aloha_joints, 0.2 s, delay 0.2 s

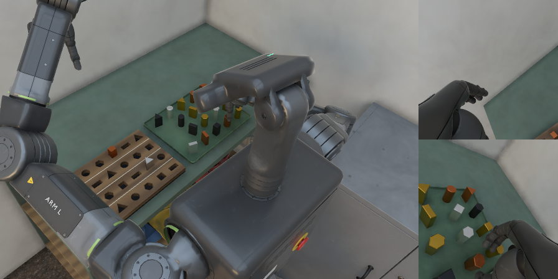R joints 11 58 -20 116 22 -91 77, 410 -419 74, 0 0 -100, 67 -74 0, 39, tips 15 19 125, 24 74 125, 6 74 125, -10 40 66, -22 39 59. L joints 97 10 -52 73 50 -107 46, 566 50 454, 0 0 -100, -100 0 0, 96, tips 15 12 123, 21 -106 124, 4 -106 125, -13 -107 122, -28 -104 102. Torso joints 369. Base. Camera -172 323 992, 44 -49 -75, -69 -72 7
[1.687, 0.178, -0.901, 1.267, 0.871, -1.867, 0.797, 1.00, 0.015, 0.012, 0.123, 0.021, -0.106, 0.124, 0.004, -0.106, 0.125, -0.013, -0.107, 0.122, -0.028, -0.104, 0.102, 0.199, 1.010, -0.342, 2.026, 0.391, -1.588, 1.351, 0.41, 0.015, 0.019, 0.125, 0.024, 0.074, 0.125, 0.006, 0.074, 0.125, -0.010, 0.040, 0.066, -0.022, 0.039, 0.059, 0.369, 0.000, 0.000, 0.000]

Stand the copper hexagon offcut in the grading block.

[1.687, 0.178, -0.901, 1.267, 0.871, -1.867, 0.797, 1.00, 0.015, 0.012, 0.123, 0.021, -0.106, 0.124, 0.004, -0.106, 0.125, -0.013, -0.107, 0.122, -0.028, -0.104, 0.102, 0.199, 1.004, -0.349, 2.019, 0.383, -1.580, 1.348, 0.38, 0.015, 0.022, 0.125, 0.024, 0.071, 0.125, 0.006, 0.072, 0.125, -0.010, 0.041, 0.065, -0.022, 0.039, 0.059, 0.369, 0.000, 0.000, 0.000]
